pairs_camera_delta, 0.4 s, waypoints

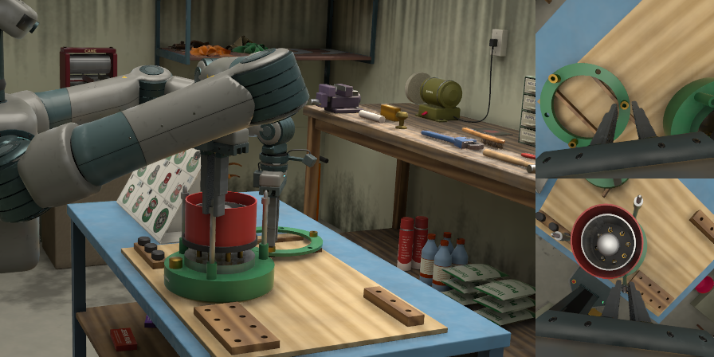R -107 59 1707, -4 97 22, 81 16 -57, 16. L 8 140 2029, -4 97 22, -14 22 -97, 33. Base. Camera 646, 4 -97 -22

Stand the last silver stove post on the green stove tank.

R: position x=+0 y=+11 z=+3 rotation rx=+0.1 ry=+0.0 rz=+0.0 grip=-7 | L: position x=+0 y=+0 z=+0 | base forward=+0 left=+0 turn_left=+0.0
